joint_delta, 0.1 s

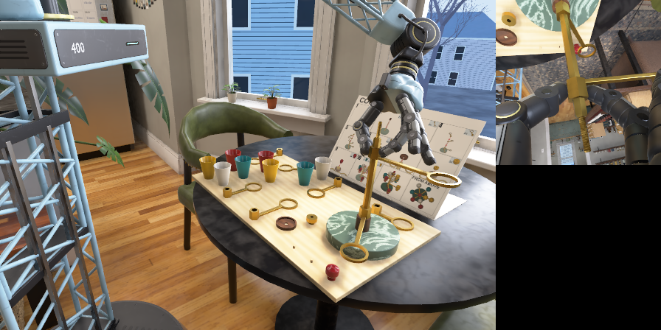R joints -45 76 -48 74 21 73 51, 736 136 256, -31 -55 -77, 70 -68 20, 19, tips 0 -24 176, 30 103 174, 0 18 176, -30 95 177. Torso joints 727. Base. Camera 531 -562 513, -11 91 -41, 99 12 -1

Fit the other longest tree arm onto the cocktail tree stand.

R504524506488510489507485t500509497i500504497m500485494r500499500 B500500500
